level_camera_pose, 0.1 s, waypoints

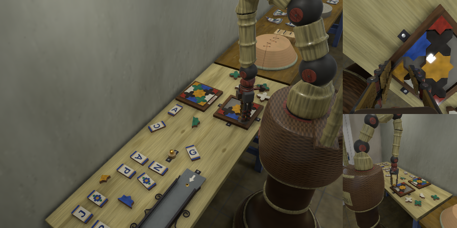R 294 1058 1133, 0 100 0, -15 0 99, 39. Base. Camera 1963, -6 67 74, 100 8 0
R573765533500600500485500599039 B500500500

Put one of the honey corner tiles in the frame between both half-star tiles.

R573765533500600500486500599034
